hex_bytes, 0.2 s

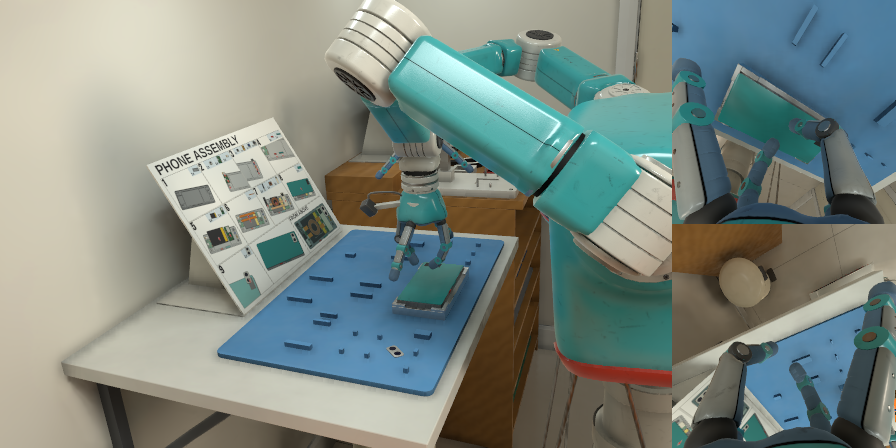R 159 354 1245, 1 100 0, -9 0 -100, 22, tips 0 -18 123, 96 0 108, 0 18 123, -96 0 109. L 112 409 933, 0 100 0, -80 0 59, 20, tips 0 17 123, 96 0 109, 0 -17 123, -96 0 109. Base. Camera 480, -3 33 94, 100 9 0

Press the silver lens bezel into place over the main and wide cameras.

800800800800800800D29800800800800800800800800800800800800A307557ED7FB7F89C3D5D800800800800800800800800800800800800800800800
